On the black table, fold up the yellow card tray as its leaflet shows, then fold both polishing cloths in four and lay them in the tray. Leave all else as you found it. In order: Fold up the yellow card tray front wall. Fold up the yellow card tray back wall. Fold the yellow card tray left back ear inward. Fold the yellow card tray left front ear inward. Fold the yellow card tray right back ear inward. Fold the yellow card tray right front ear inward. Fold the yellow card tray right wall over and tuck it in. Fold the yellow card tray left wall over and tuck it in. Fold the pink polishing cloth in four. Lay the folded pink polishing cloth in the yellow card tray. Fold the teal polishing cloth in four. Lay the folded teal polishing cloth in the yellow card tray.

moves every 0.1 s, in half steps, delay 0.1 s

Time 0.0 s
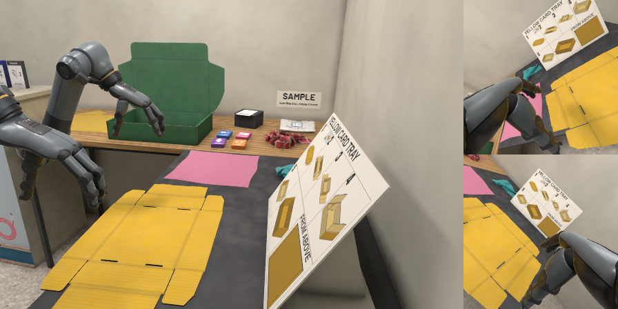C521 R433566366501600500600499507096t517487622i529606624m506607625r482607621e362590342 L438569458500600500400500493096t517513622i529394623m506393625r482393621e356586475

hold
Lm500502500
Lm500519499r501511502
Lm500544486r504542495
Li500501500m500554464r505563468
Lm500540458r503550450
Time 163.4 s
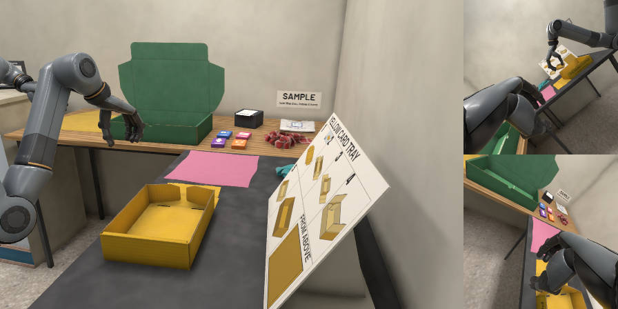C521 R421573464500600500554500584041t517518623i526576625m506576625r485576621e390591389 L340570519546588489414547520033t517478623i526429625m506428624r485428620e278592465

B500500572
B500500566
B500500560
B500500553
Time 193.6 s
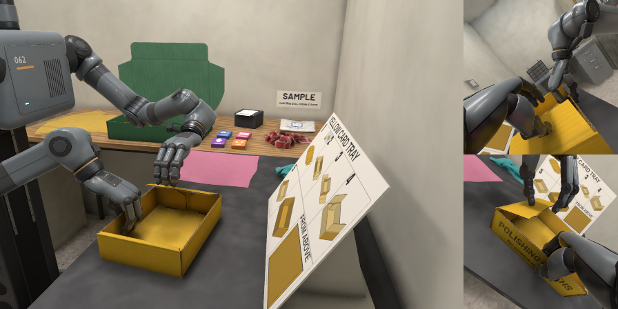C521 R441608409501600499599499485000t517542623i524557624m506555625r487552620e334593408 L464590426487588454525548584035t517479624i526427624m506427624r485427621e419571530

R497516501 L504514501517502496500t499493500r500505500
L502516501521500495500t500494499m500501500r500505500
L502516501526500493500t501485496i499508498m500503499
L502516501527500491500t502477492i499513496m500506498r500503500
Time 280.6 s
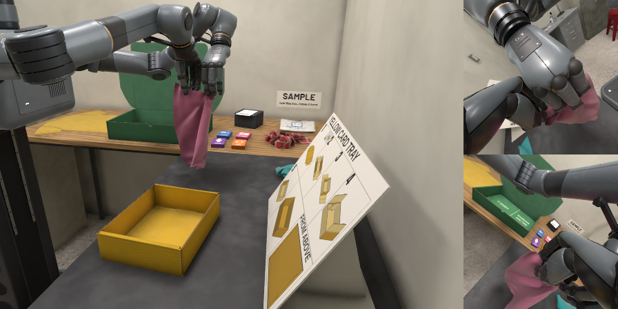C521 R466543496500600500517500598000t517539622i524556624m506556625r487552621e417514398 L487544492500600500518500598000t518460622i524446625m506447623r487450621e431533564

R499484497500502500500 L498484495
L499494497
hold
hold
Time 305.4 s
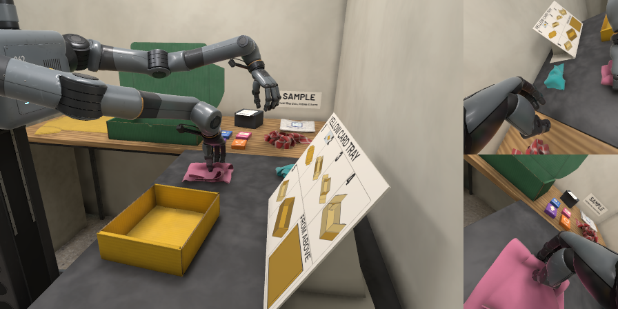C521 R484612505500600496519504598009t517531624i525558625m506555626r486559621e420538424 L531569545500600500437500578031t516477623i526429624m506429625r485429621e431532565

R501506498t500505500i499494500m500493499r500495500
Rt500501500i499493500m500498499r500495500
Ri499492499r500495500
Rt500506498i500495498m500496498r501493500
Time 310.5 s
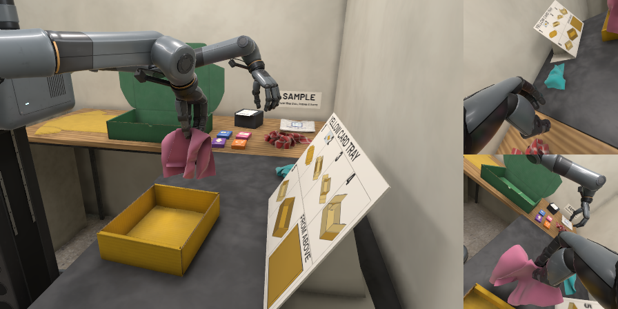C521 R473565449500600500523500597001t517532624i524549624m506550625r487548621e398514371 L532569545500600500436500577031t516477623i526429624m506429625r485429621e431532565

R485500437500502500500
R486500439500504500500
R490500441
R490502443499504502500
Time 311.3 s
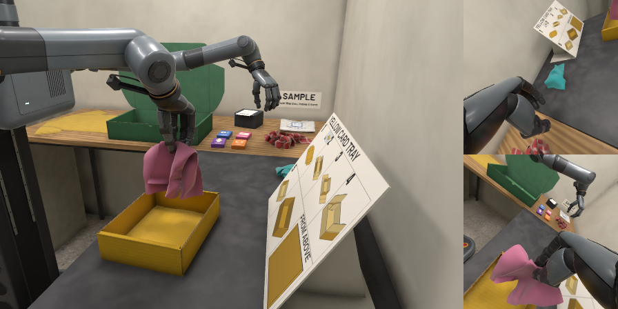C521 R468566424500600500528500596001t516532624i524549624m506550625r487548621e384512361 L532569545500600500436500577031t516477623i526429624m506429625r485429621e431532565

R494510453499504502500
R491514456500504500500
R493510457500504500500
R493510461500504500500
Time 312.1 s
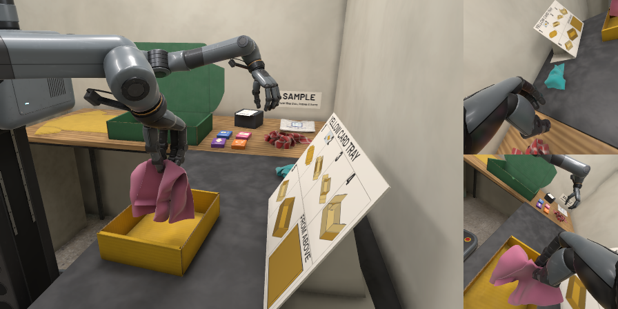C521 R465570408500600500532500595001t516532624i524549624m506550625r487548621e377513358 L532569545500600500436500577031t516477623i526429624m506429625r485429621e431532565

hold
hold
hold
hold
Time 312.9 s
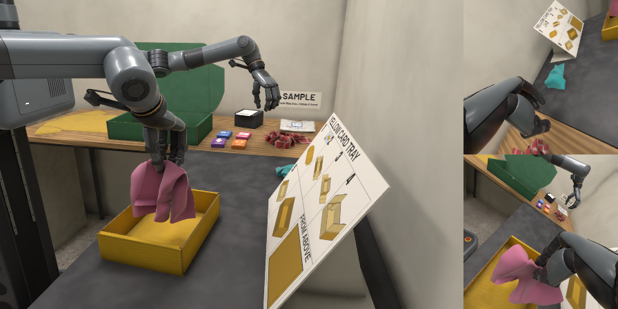C521 R466570408500600500532500595001t516532624i524549624m506550625r487548621e377513358 L532569545500600500436500577031t516477623i526429624m506429625r485429621e431532565

hold
hold
hold
hold
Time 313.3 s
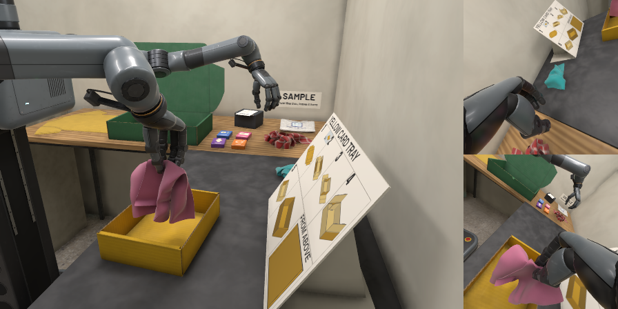C521 R466570408500600500532500595001t516532624i524549624m506550625r487548621e377513358 L532569545500600500436500577031t516477623i526429624m506429625r485429621e431532565

hold
hold
hold
hold
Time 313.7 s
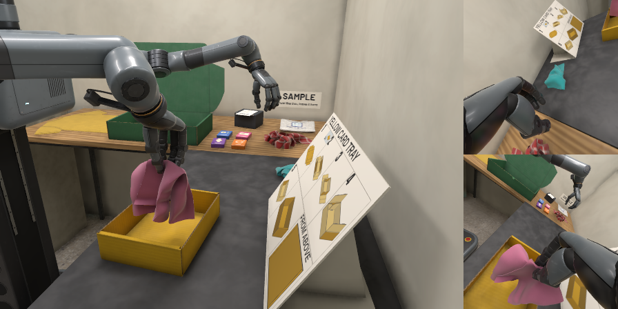C521 R466570408500600500532500595001t516532624i524549624m506550625r487548621e377513358 L532569545500600500436500577031t516477623i526429624m506429625r485429621e431532565

hold
hold
R501474503500502500500 L492494493494496504500t501504500i500497500m500497500r500497500
R500448504500504500500 L486490486488492510500t501509500i501491500m500491500r499491500
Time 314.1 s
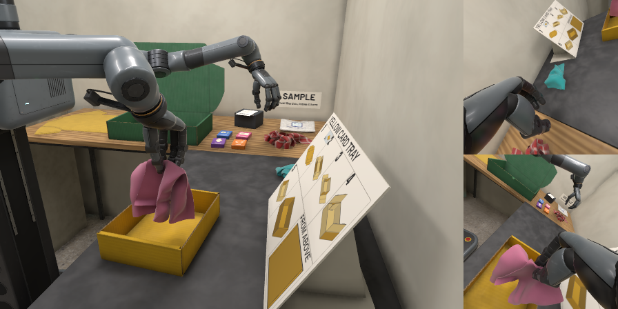C521 R466570408500600500532500595001t516532624i524549624m506550625r487548621e377512358 L531569545500600500436500577031t516477623i526429624m506429625r485429621e430532566

R502438507500506500500 L482488485487490512500t500514500i501487500m500486500r499489500
R502440511e499474504 L480488484486490514500t500512500i501489500m500488500r499488500
R503446514500504500500e500476504 L481488482484490513500
R505450515500506500500 L483488483484490513500i500497500
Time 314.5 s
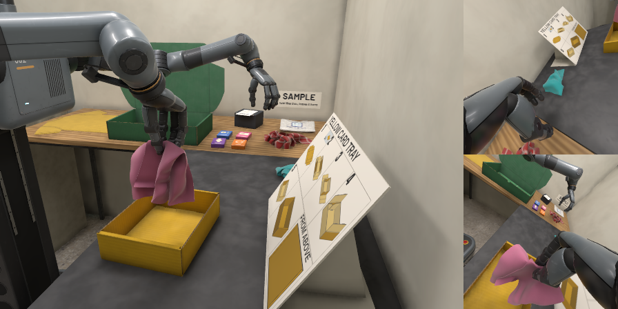C521 R466557410500600500535500594001t516532624i524549624m506550625r487548621e377508358 L527566541491599489430501572059t517491623i527416625m506415625r484416621e429533568

R506458517500510500500 L482490485484490513500
R509460522500516500500 L482490485484488513500
R511462532500520500500 L483490483484488513500
R514464542500522500500 L483490483484488513500
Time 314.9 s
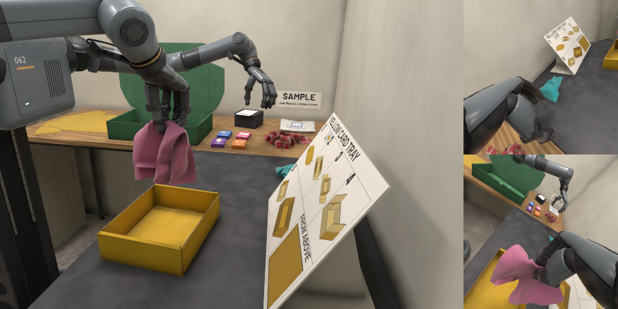C521 R468548414500600500544500590001t516532624i524549624m506550625r487548621e378505359 L523564537483596477424502565062t517492623i527414625m506414625r484414621e428535570

R520468550500522500500 L483494483484488513500
R522468555500522500500 L483494483484490513500
R523470558500522500500 L483496483484490513500
R524474560501524498500 L483496483482488513500
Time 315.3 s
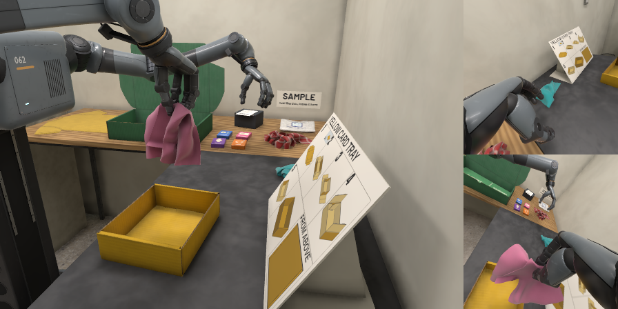C521 R472541425499600500558501581001t516532624i524549624m506550625r487548621e383503362 L520562533476590464419502559062t517492623i527414625m506414625r484414621e425538572

R524476560501524498500 L485496484482488513500
R522478560501522498500e533482525 L485498484484490515500
R522484555500522500500 L486500482482490513500
R521488551500524500500 L484502481481490510500
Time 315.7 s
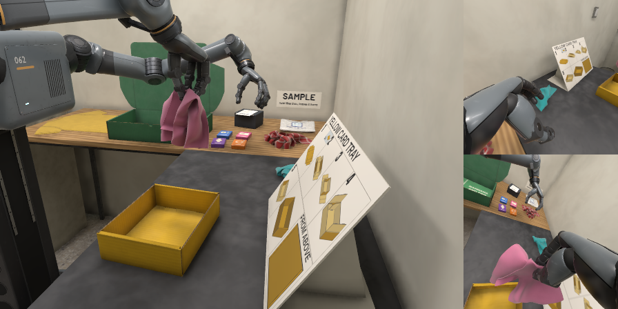C521 R477536437500600500571500570001t516532624i524549624m506550625r487548621e391500368 L516561529471582451414500551062t517492623i527414625m506414625r484414621e423541575

R518490543501524498500 L483502483480490507500
R516492538501522498500 L485502484480492507500
R514492537501522498500 L485502484480492507500
R516494538500524500500 L485502484480492507500
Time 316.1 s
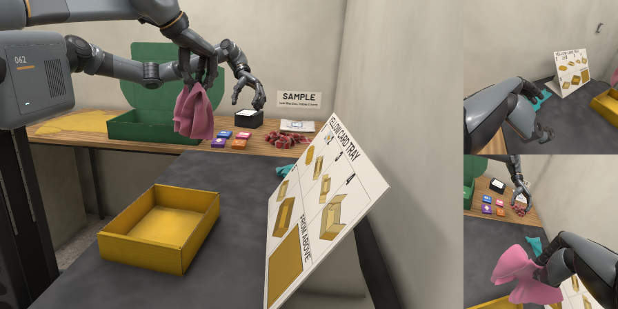C521 R481534447500600500582500557001t516532624i524549624m506550625r487548621e396498373 L513561524470573438411502545062t517492623i527414625m506414625r484414621e418547577

R516494536500524500500 L485502484480492507500
R514494535500522500500 L487502484480492507500e479518511
R513494533500522500500 L487504484480492507500
R511494532500522500500 L487504484480492507500
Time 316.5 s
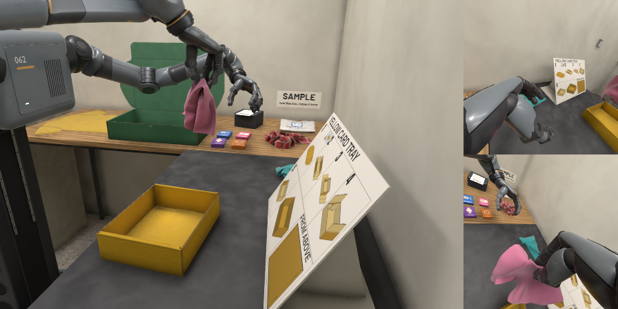C521 R484533454499600500591500542001t515532624i524549624m506550625r487548621e402496379 L510561521471561426408503539062t517493623i527414625m506414625r484414621e414551579

R512494530501520498500 L487502484480492507500
R513496528499520497500e518486530 L489502485483492506500
R511498528498520499500e518484532 L487504484483492506500
R509496527500520500500 L487504484483492506500
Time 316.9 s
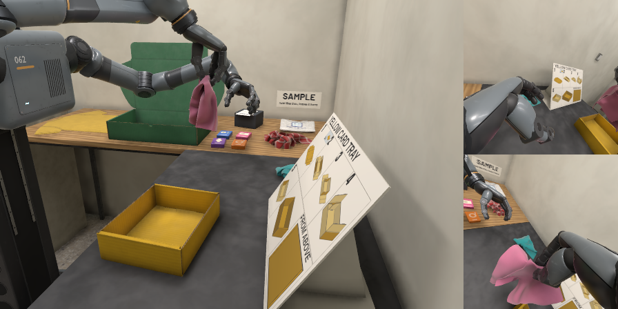C521 R487532461500600500596500527001t515532624i524549624m506550625r487548621e406494385 L507562517473549417406503533062t517492623i527414625m506414625r484414621e410556580

R509496527500520500500 L489504485483492506500
R510496525501520498500 L490504486483492506500
R509498521501518498500 L490504486485494507500
R507498520500516500500 L490504488485494505500
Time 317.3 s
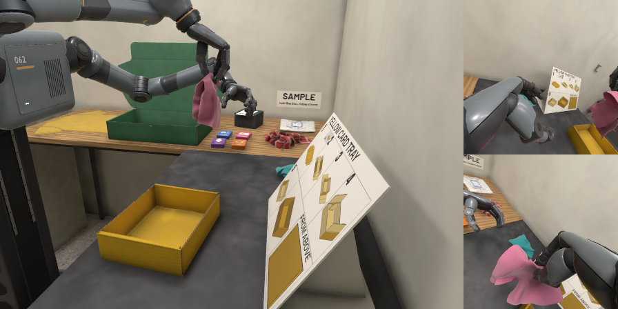C521 R489531466500600500599500513001t515532624i524549624m506550625r487548621e409493391 L505562514476537410404502527062t517493623i527414625m506414625r484414621e405561580

R507498520500516500500 L490502488485494505500
R508498518498516499500 L490504488485494505500
R507498515498516499500 L492504488485494505500
R505500515500516500500 L493504489488494504500
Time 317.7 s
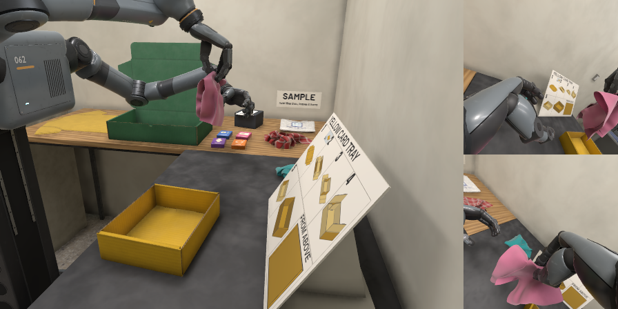C521 R491531470500600500600500501001t515532624i524549625m506550625r487548621e412492397 L503563511479526406402501522062t517493623i527414625m506414625r484414621e402565580

R506500513500514500500 L493504489490496505500
R504500512500512500500 L493502489490496505500
R504498508
L498500499497498501500
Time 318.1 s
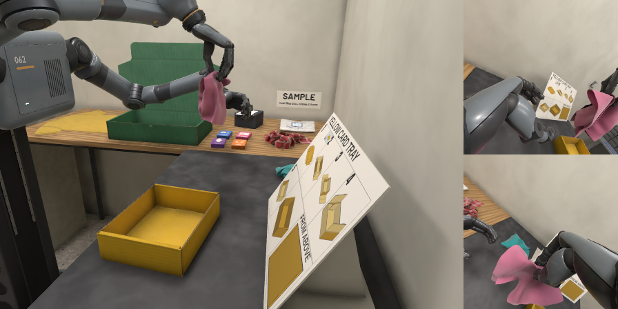C521 R492531473500600500600500491001t515532624i524549624m506550625r487548621e414491401 L502563508482518403402500519062t517493623i527414625m506414625r484414621e399568579

hold
hold
hold
hold
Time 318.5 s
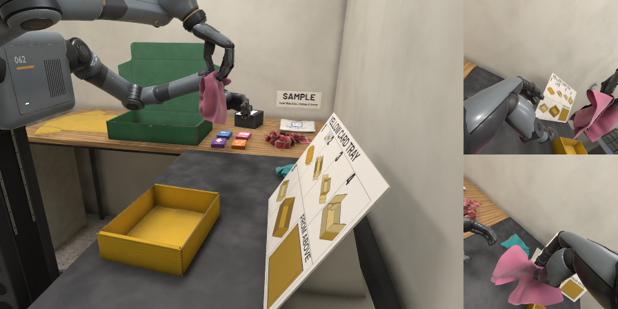C521 R493531473500600500600500491001t515532624i524549625m506550625r487548621e414491401 L502563508482517403402500518062t517493623i527414625m506414625r484414621e399568579

hold
hold
hold
hold
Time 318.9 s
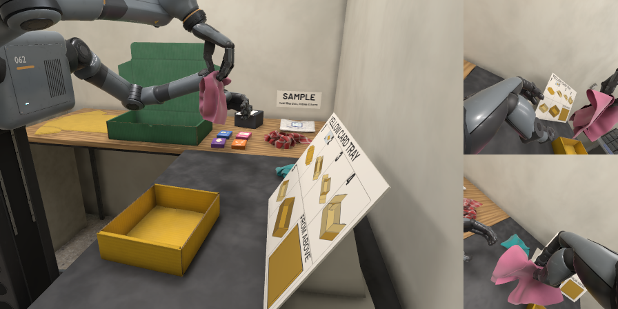C521 R493531473500600500600500491001t515532624i524549625m506550625r487548621e414491401 L502563509482518403402500518062t517493623i527414625m506414625r484414621e399568579

hold
hold
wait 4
L499506487493500502500t500493500i500505500m500504500r500504500
L499514474487500501500i499511500m500510500r501510500
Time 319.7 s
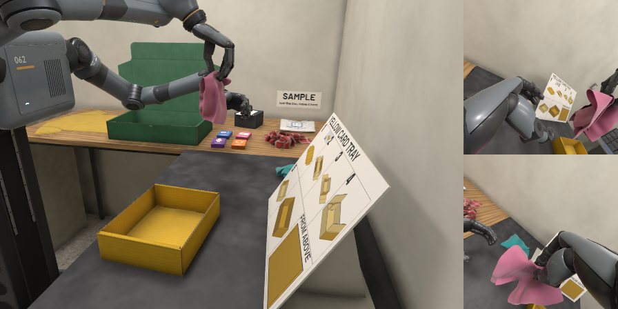C521 R493531473500600500600500491001t515532624i524549625m506550625r487548621e414491401 L502563508482516403402500518060t517491623i527415625m506415625r484414621e399568579

L499516468484500503500t500493500i499507500m500511500r501511500
L499514468482500502500t500495500i500505500m500505500r500505500
L498512465482500504500i500503500m500503500r500503500
L496510464482500504500t500497500m500501500
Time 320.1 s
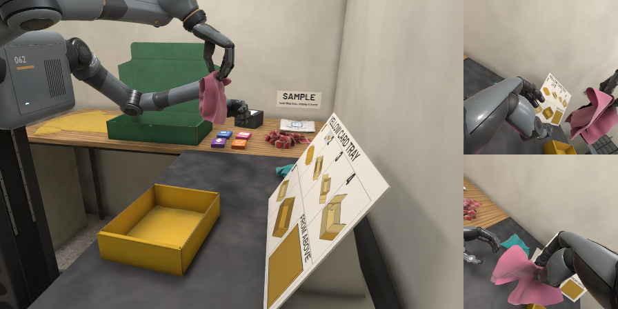C521 R493531473500600500600500491001t515532624i524549625m506550625r487548621e414491401 L502566500482503402402500518043t517484623i526424625m506424625r485424621e399574572

L497508463484500503500m500502500
L497506463484500503500m500501500
L497504463489500502500t500498500i500501500e501512479
L497502463493500502500t500499500i500500501m500499500e503506486
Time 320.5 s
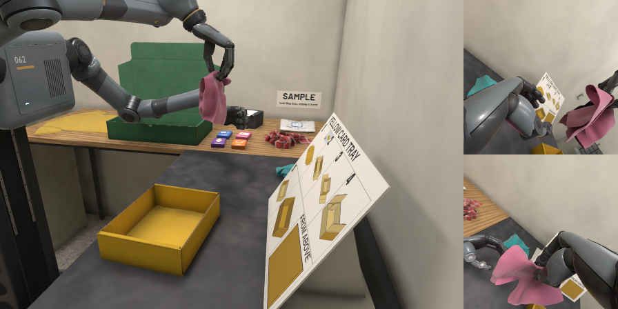C521 R493531473500600500600500491001t515532624i524549625m506550625r487548621e413491401 L501567492482492402402500519040t517482623i526425625m506426625r485425621e399578567

L497498463495500502500i500499500
L495496462496500500500i500500499
L494496464496500500500i500500499
L496496466
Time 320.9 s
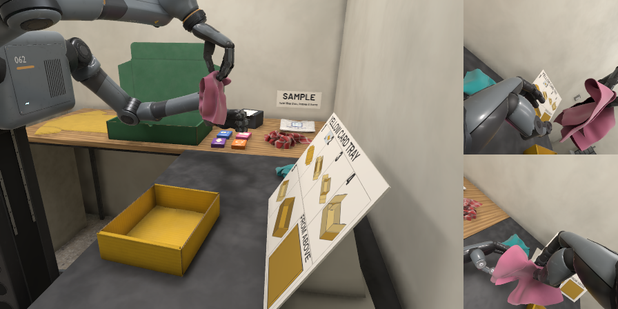C521 R493531473500600500600500491001t515532624i524549625m506550625r487548621e414491401 L500567484481488402402500519040t517481623i526425624m506425625r485425621e400579563

L495496468497500501500
L495494473
L497496484
hold
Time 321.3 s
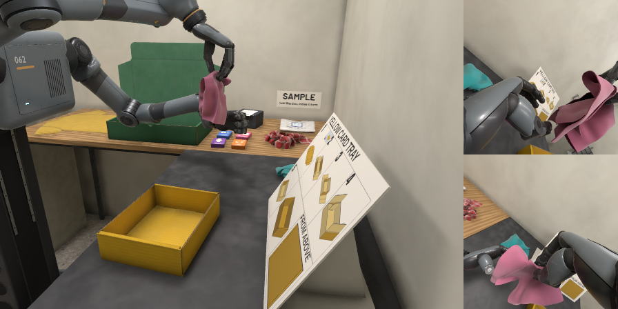C521 R493531473500600500600500491001t515532624i524549625m506550625r487548621e414491401 L499566479481487403402500519040t517481623i526425624m506425625r485425621e400580562

hold
hold
L497498486
L494496470
L493494461498500499500
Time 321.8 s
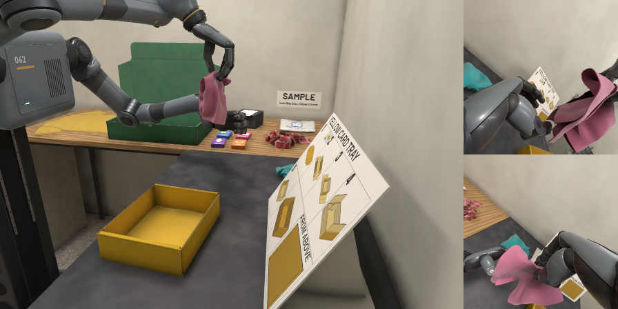C521 R493531473500600500600500491001t515532624i524549625m506550625r487548621e414491401 L499565476482487403402500519040t517481623i526425624m506425625r485425621e401580561

L493492461
L493492467
L494494476
L496498483
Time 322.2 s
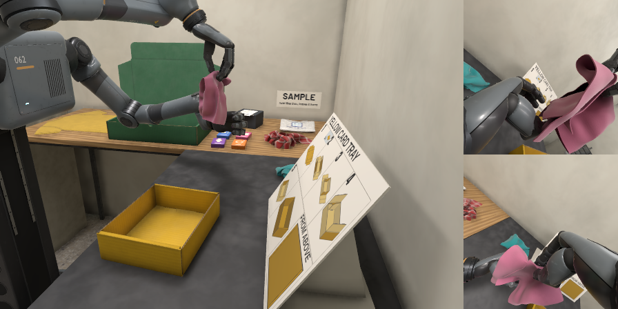C521 R493531473500600500600500491001t515532624i524549625m506550625r487548621e414491401 L497564469481486403402500519040t517481623i526425624m506425625r485425621e402580559

L498498489
hold
hold
hold
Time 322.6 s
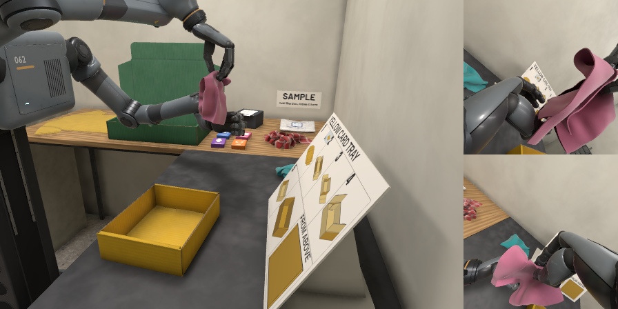C521 R493531473500600500600500491001t515532624i524549625m506550625r487548621e414491401 L497564467481486403402500519040t517481623i526425624m506425625r485425621e402580558

Lt500496501i500503501m500505500r501506500
hold
Lt500496500i500504500m500505500r501506500
Lt500495500i499506500m500505500r501506500
Lt500495500i499506500m500505500r501506500
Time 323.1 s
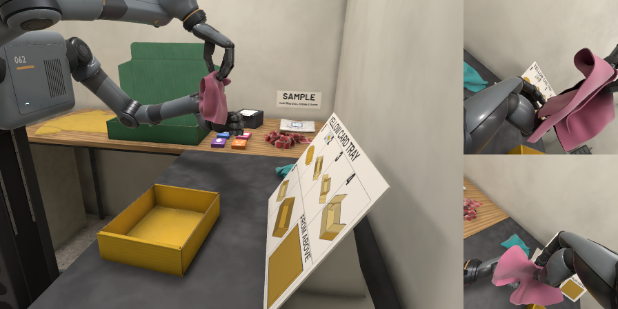C521 R493531473500600500600500491001t515532624i524549625m506550625r487548621e414491401 L497564467481486403402500519029t517476624i526430625m506431625r486433621e402580558

Lt500496500i500505500m500505500r501506499
Lt500495500i499506500m500505500r501506499
Lt500495500i499506500m500505500r501506500
Lt500495500i499506500m500505500
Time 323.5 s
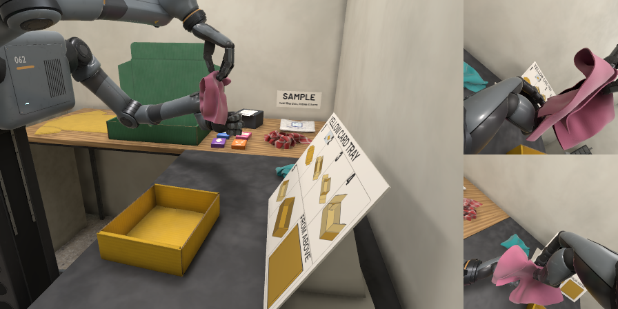C521 R493531473500600500600500491001t515532624i524549625m506550625r487548621e414491401 L497564467481486403402500519016t517470624i525438625m506438625r486441621e402580558

Lt500495500i499506500m500505500r500505500
Lt500495500i499506500m500505500r501506500
Lt500495500i499507500m500505500
Lt500494500i499507500m500506500r500505500
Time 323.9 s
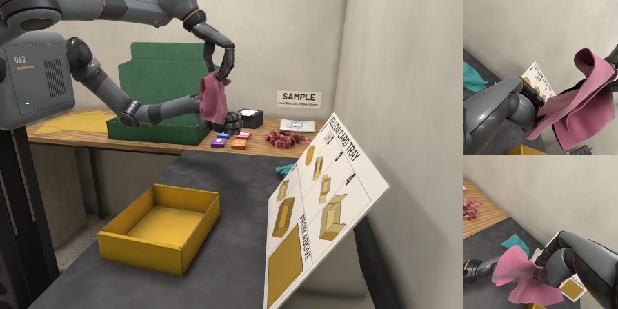C521 R493531473500600500600500491001t515532624i524549625m506550625r487548621e414491401 L497564467481486403402500519003t517464624i524445625m506444625r487447621e402580558

Lt500494500i499507499m500506500r500505500
Lt500494499i499506498m500506499
Lt500495499i500505499m500502499
Lt501490497i499508497m500503498
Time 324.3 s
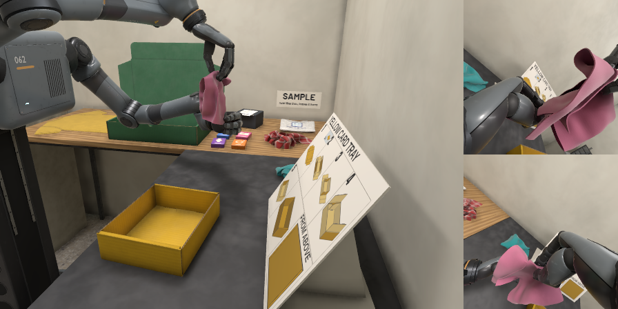C521 R493531473500600500600500491001t515532624i524549625m506550625r487548621e414491401 L497564467481486403402500519000t517463625i524447626m506448625r487452621e402580558

Lt501486495i499511496m500504497
Lt502483494i499511496m500505498
hold
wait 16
R493506495504500500500 L513494516507500498500
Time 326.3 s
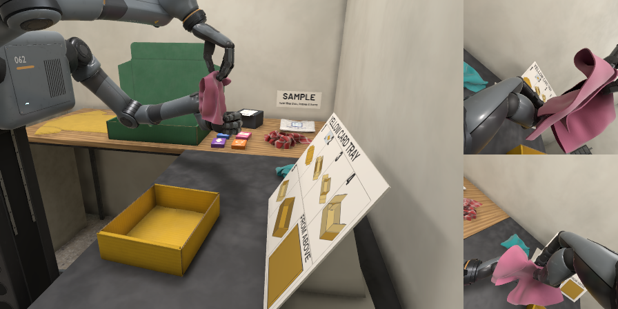C521 R493531473500600500600500491001t515532624i524549625m506550625r487548621e414491401 L497564467481486403402500519000t515464625i524449625m506450625r487452621e402580558

R486512492509498499500 L527488531513500499500e524470528
R483514489511498500500 L532484535518500498500
R483514489513498500500 L528482534518500496500
R483514489513498500500 L522478534518498496500
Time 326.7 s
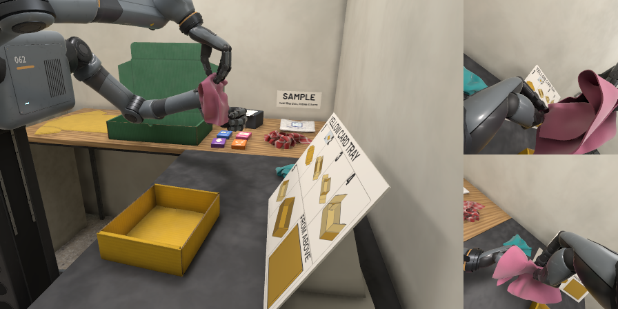C521 R490533472500600506600500492001t515532624i524549625m506550625r487548621e411494395 L502562473481496402402500519000t515464624i524449625m506450625r487452621e407573564

R485514490511496500500 L512478530518498496500
R486514492511496500500 L507478526518500496500
R488512493513498500500e486506474 L503478525520500497500
R489512494513498499500 L503474525520500497500
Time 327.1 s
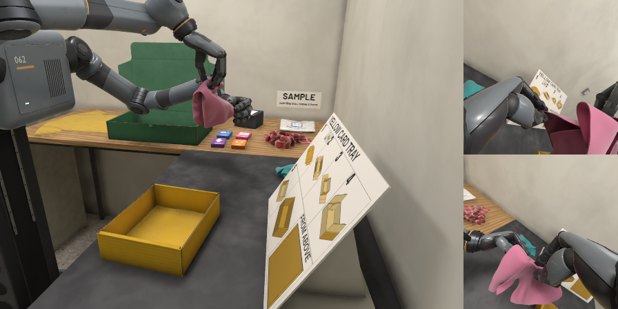C521 R487536470500599515600500494001t515532624i524549625m506550625r487548621e409496388 L505558480482510402402500518000t515464624i524449625m506450625r487452621e410566571

R489512494511498500500 L502474522518500496500
R491512495511498500500 L501474520518500496500
R493510495511498500500 L501472520518500496500
R491512495511498500500 L501472520518500496500
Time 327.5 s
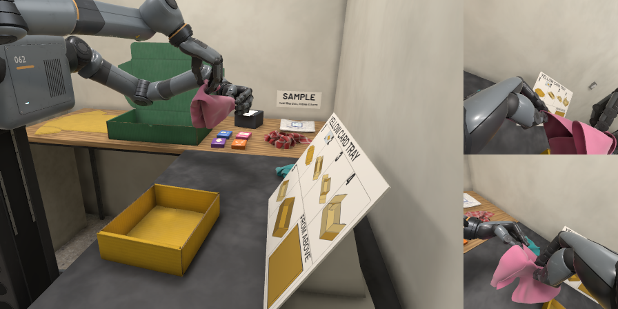C521 R485539469501597523600500496001t515532624i524549625m506550625r487549621e406498383 L506553485483524405402500518000t515464624i524449625m506450625r487452621e411559576

R492510493511498500500 L502472518517500496500
R493508495511498500500 L501474515516500497500
R495508496511498500500 L500474513516500497500
R497508497509498499500 L500474513514500497500
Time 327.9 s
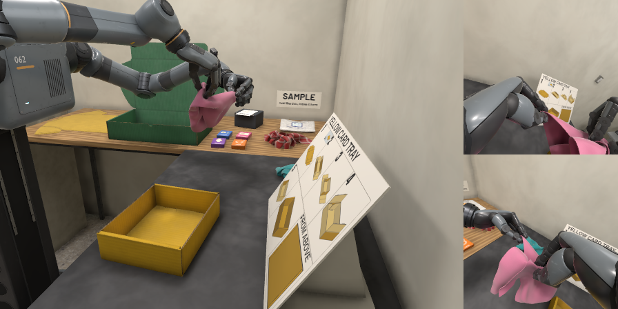C521 R483541469501595530600500497001t515532624i524549624m506550625r487549621e404501380 L506548488483535408402500518000t515464625i524449625m506450625r487452621e413554579

R497506497508498501500 L500476511514500497500
R499506497508498501500 L499476508513502499500
R499506497506498500500 L500480506511500500500
L500488504
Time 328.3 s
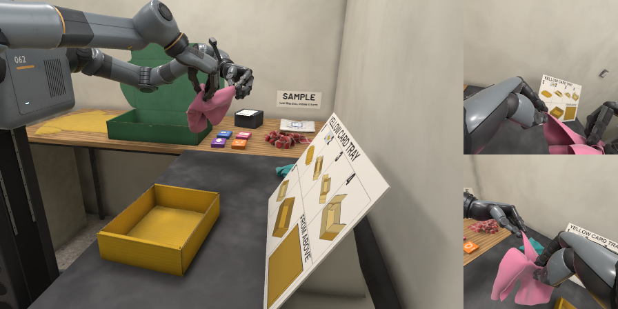C521 R483542468500593537600500499001t515532624i524549624m506550626r487549622e403503377 L506543491483546413402500518000t515464625i524449625m506450625r487452621e415548581

L499494502503500499500
R498502499
L501498503
hold
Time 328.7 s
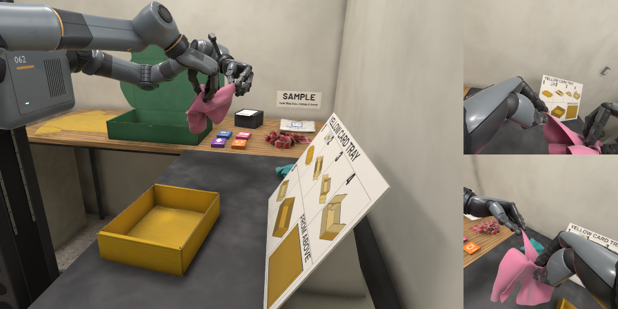C521 R483542468500593538600500500001t515532624i524549624m506551626r487549622e403503377 L506542491484548414402500518000t515464625i524449625m506450625r487452621e415547581

hold
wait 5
R502502505506500500500 L496482505504500500500
R507502511513500500500 L493466508511500498500
R508502514517502500500 L490458509517500496500
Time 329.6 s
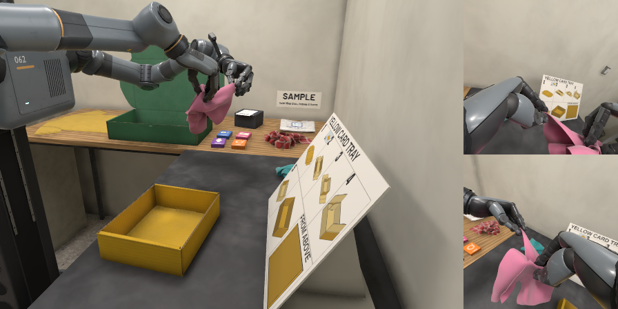C521 R483542469500591541600500500001t515532624i524549624m506550626r487549622e403505377 L506540491484550415402500518000t515464625i524449625m506450625r487452621e415545582

R510502514517502500500 L489460507518500496500
R510502514517500500500 L489460507518500496500
R510502514515500499500 L490462509516500497500
R508502514515500499500 L492462510516500497500
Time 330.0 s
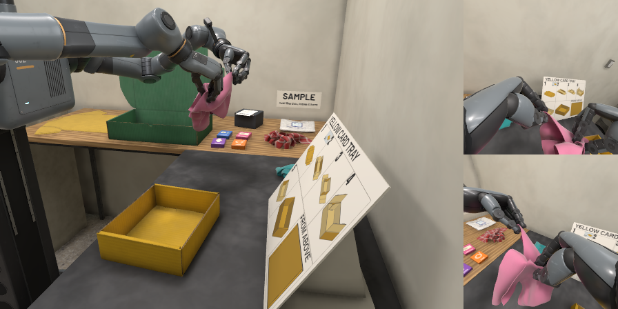C521 R486542473500586552600500499001t515532624i524549624m506550626r487549622e403508377 L503532493486561422402500518000t515464625i524449625m506450625r487452621e417538583

R505502510513500500500 L493466508516500497500
R502500505 L494478504511500498500
hold
R501502498
